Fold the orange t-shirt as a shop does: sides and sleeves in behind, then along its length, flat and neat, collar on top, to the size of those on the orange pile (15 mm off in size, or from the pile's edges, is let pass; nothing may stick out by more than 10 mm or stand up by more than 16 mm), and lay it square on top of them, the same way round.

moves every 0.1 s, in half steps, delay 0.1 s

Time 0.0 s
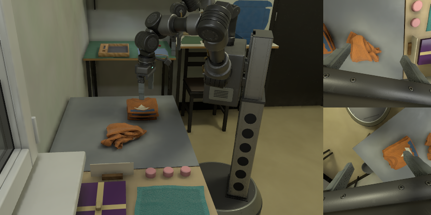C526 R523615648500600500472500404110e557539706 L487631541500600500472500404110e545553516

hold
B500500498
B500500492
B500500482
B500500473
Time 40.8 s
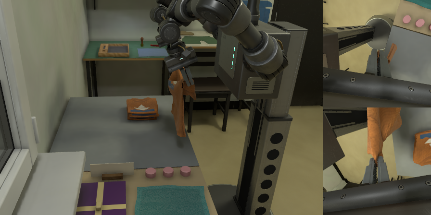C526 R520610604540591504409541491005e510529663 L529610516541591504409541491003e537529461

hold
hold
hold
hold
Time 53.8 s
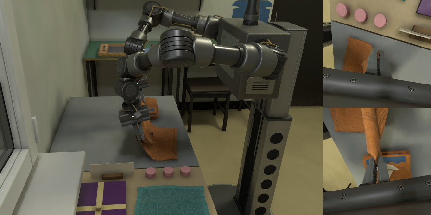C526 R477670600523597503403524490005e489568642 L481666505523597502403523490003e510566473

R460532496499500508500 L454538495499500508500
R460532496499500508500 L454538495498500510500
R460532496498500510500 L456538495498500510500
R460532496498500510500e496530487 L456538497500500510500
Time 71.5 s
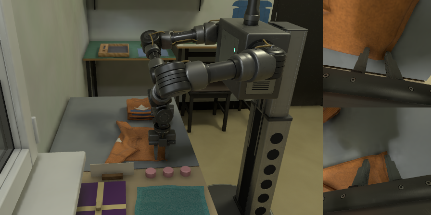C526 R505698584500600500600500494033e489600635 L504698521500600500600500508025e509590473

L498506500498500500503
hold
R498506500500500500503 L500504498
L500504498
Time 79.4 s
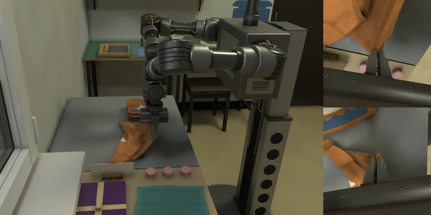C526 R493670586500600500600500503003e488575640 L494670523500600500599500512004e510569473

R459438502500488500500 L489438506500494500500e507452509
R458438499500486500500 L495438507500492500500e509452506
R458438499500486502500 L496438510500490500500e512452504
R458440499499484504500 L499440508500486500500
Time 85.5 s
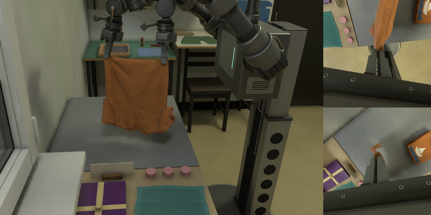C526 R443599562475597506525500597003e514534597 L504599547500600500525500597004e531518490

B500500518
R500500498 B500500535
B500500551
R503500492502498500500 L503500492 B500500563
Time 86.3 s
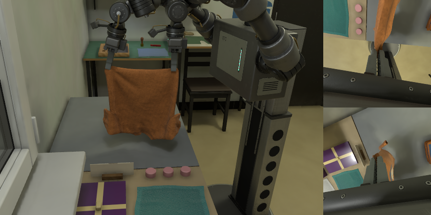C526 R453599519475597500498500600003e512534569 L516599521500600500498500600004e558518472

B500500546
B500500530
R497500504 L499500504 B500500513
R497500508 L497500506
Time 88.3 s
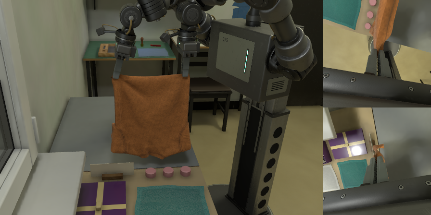C526 R460600502475597496487501599003e511534562 L522600511500600499486501599004e567519468

R493540503495504495500 L495540495500506500500
R493548507495504495500 L496548497
R496552510497502495500 L498552502502504500500
R497552516496500497500 L499552508
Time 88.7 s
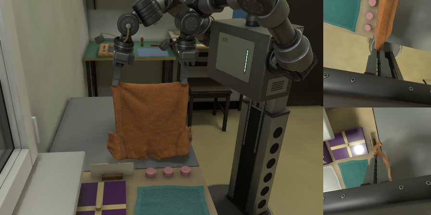C526 R459609503478597493489504599003e503538565 L522609510501600500489501599004e563525465

R499550520 L499550516
R498548526500500498500 L498548526
R497546530 L497546534
R497544532501500496500 L497544534498500500500
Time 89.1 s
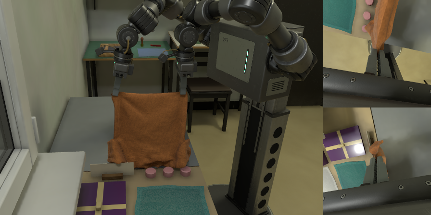C526 R458620507479598493490505599003e496541571 L521620514500600500490500600004e557531467

R499544532499498496500 L499544534
R497542534499498496500 L497542534496500501500e466518535
R496540538499500496500 L496540536496500501500e467516541
R498538540499500496500 L498538540496500499500
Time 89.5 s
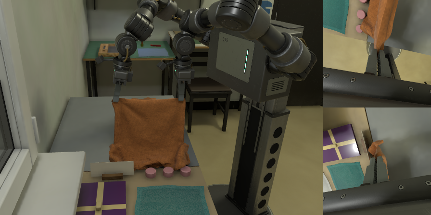C526 R458629514482598492489506599003e489544578 L520629521500600498490502600004e549535474

R498536540499500496500 L498538540496500499500
R496538540499500496500 L496538538496500499500
R496540540499500496500 L496538538496500499500
R496538540499498496500 L496538540496500501500
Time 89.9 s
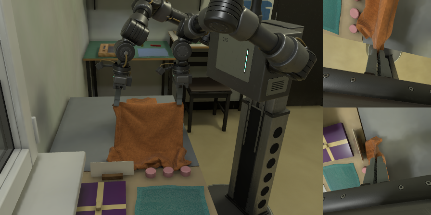C526 R457637523485598491490507599003e482548586 L520637529501600495490505599004e542540483

R497536542499498496500 L495536542
R497534542499500496500 L497536542498500500500
R495534542499500496500 L497534542498500500500
R496532538501500496500 L498532540498500500500
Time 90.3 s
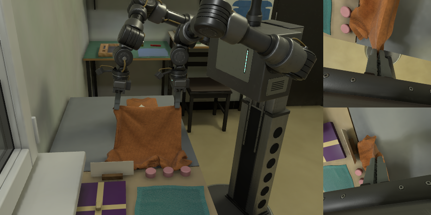C526 R456645531488599490489508599003e477551594 L519645538501600493490507599004e537546493

R497528534501500496500e488510526 L497528534498500500500
R498520528e490506523 L498522526
R499514520e493504519 L499514520
R500508510
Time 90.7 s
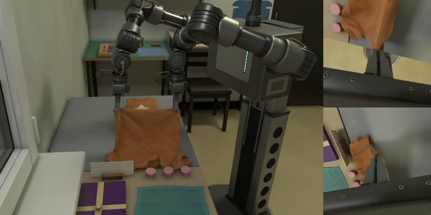C526 R455650538490599490490508599003e475553598 L518650544501600491490509599004e534550499

hold
hold
L500500500
hold
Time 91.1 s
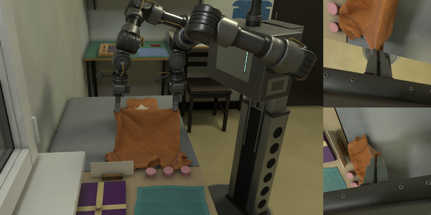C526 R455651539490599491490508599003e475553599 L518651545501600492490508599004e534550500

hold
hold
hold
R501492496 L501492496
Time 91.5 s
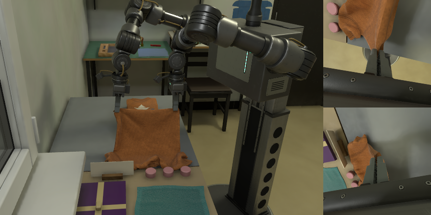C526 R455651539490599491490508599003e475553599 L518651545501600492490508599004e534551500

R501484494 L501484494
R502474488 L502474488
R503466484500500502500 L503468484
R503460480 L503462480
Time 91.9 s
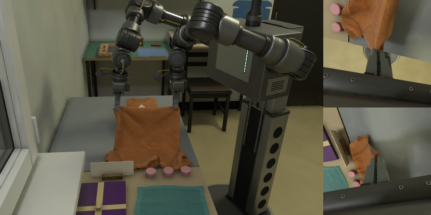C526 R455646537490599490490508599003e476551598 L518646543501600492490508599004e536547497

R503458478501500504500 L503460480502500500500
R502458476 L501458478e522464475
R504460474 L504460474
R502460474502500502500 L504460472
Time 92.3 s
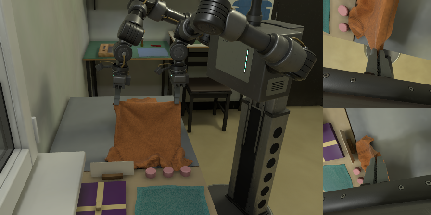C526 R456639533488599491490508599003e479547595 L519639539501600493490507599004e539542494

R504460474501500504500 L504462474502498500500
R502462472 L504462472
R503462470499500504500 L503462470
R503466470 L502466472
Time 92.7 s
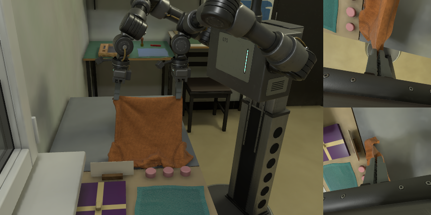C526 R456630527486599492490507599003e483543590 L519631533500600494489506599004e544536487

R504472474502498502500 L502472474
R501478480 L503478478502500500500
R503484484 L502484486
L501492492
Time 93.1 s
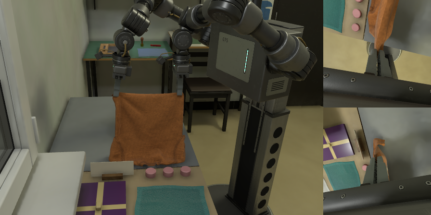C526 R457625521484598493489506599003e487540584 L520625528500600495490505599004e548532481

R500498498500500502500
L500500502
hold
hold
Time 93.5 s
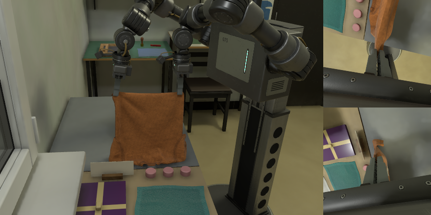C526 R457624521483598492489506599003e488540584 L520625528500600494490506599004e549532481

hold
hold
hold
hold
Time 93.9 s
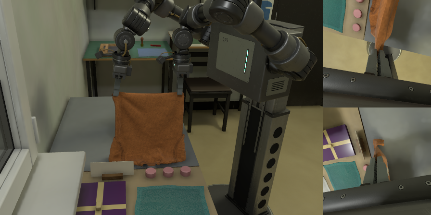C526 R457624521483598493489506599003e488540584 L520625528500600495490505599004e549532481

hold
hold
hold
hold
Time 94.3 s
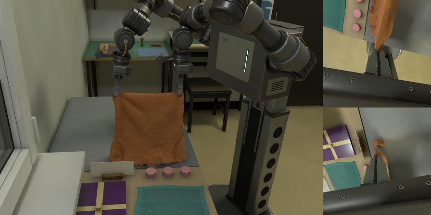C526 R457624521483598493489506599003e488540584 L520625528500600495490505599004e549532481

hold
hold
hold
hold
hold
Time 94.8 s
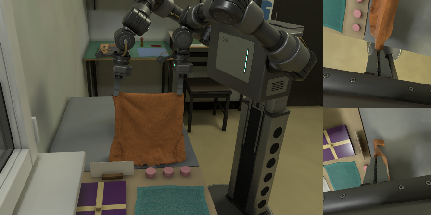C526 R457624521483598493489506599003e487540584 L520625528500600495490505599004e549532481

R500494498 L500496498
R501490496 L501490496
R501486494 L501486494
R503482492 L502482490
R502478490500500502500 L502478488500502500500
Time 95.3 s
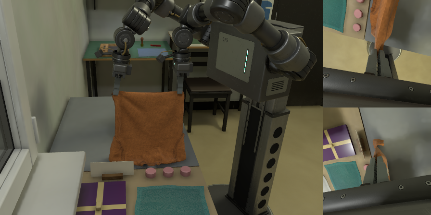C526 R457622520483598492489506599003e489539583 L520623527500600495490505599004e550530480

R502476488 L502476488
R502478488 L502478490
R502480490e516486486 L500480490
R501484492500500502500 L499484492
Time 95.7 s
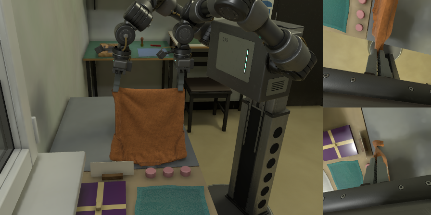C526 R457618518483598492489506599003e492537581 L520618524500600495491505599004e553528478

R501488496 L501488496
L502494498
R500498500500500500500
L500500500
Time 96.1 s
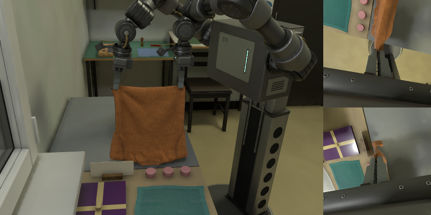C526 R458616517482598492489506599003e493536580 L520616523500600495490505599004e554527478

hold
hold
hold
hold
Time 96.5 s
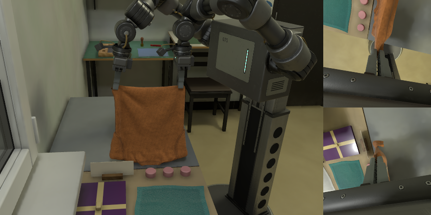C526 R458616517482598493490506599003e493536580 L520616523500600495490505599004e554527478

hold
hold
hold
hold
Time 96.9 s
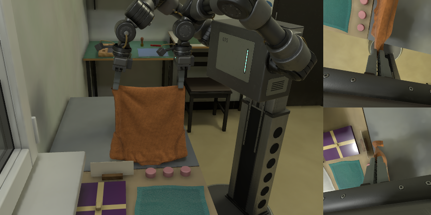C526 R458616517482598493490506599003e493536580 L520616523500600495490505599004e554527478

R500498500
hold
hold
hold
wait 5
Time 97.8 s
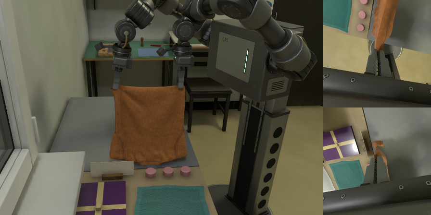C526 R457616517482598493490506599003e493536580 L520616523500600495490505599004e554527478

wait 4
R499504504 L499504506
R500508512 L500508512
R499514520 L499512520500500498500
R498516524502500500500 L498516524
R496520528 L498522528
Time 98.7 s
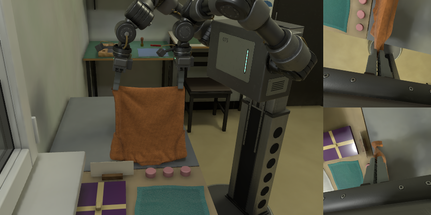C526 R457618520482598493490505599003e491536583 L520618526501600495490505599004e551528481

R498524528 L498524528
R498528528 L498526528
R498528528500500498500 L498528528e481512527
R497530530 L498530528498498500500
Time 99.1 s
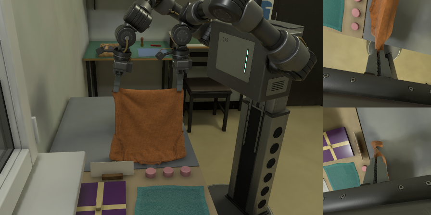C526 R457623525482598494490505599003e487538588 L519623532501600495491505599004e547532485

R500530528500500498500 L498530526
R498530526 L498530526498500500500
R498528524500500498500 L498530524
R498530526 L498530526
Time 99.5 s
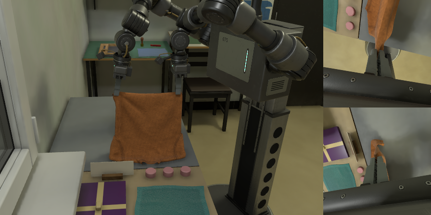C526 R456629531483598494490504599003e483541593 L519630538502600493490507599004e543535492

R498530526 L498528526
R498530526498500498500 L498530526498500502500
R498530526 L498530526
R498528526 L498530526
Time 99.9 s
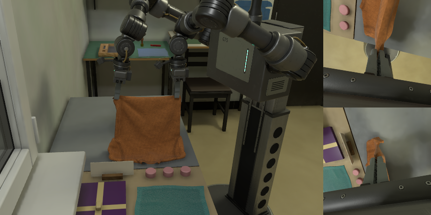C526 R456635536484598494490505599003e480543596 L518635542501600493490507599004e540539496

R498528524498498500500 L498530524
R499528522 L499528520500500500500
R499526520 L501526520
R499520516498500498500 L499520516498500500500
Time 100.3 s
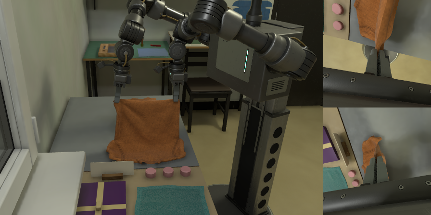C526 R455642542484598492490506599003e477547602 L518642548501600492490508599004e536545502

R500512510 L498514512
R501506506 L499506506
R500502502
hold
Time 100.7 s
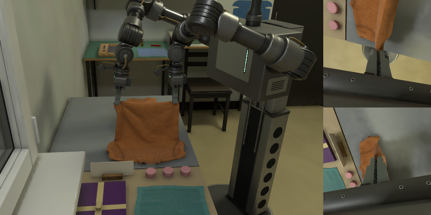C526 R455644544486599492490507599003e476548604 L518645550501600491490509599004e535546505

hold
hold
hold
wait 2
R500500498
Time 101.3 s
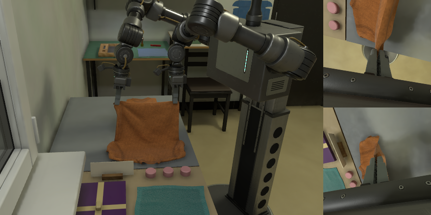C526 R455644544486599492490507599003e476549604 L518645550501600491490509599004e536546504

R501500496 L500500498 B500500498
R503500494500498500500 L501500496 B500500496
R503498494 L503500496500498500500 B500500493
R503498492 L503500496 B500500491
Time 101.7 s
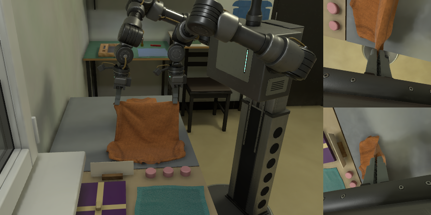C526 R455644544486599492490507599003e476549604 L517645550501600491491509599004e535546505

R502500490500498500500 L503500494500498500500 B500500489
R503500484500496500500 L504500490500496500500 B500500488
R505500479500496500500e507496479 L504500486 B500500486
R506500475500496500500 L504500485500496500500 B500500485
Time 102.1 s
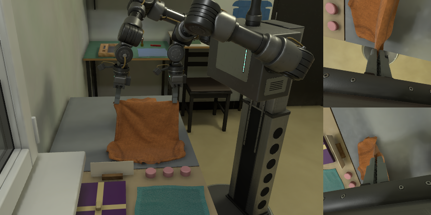C526 R454645546485599492492507599003e478549606 L517645552501600491492509599004e533546505

R506498473500494502500 L505498483500494500500 B500500483
R507500469500494500500 L505498483500494500500 B500500482
R507500467500494500500 L505500481500494500500 B500500480
R508500463500492500500 L505500479500492500500 B500500479
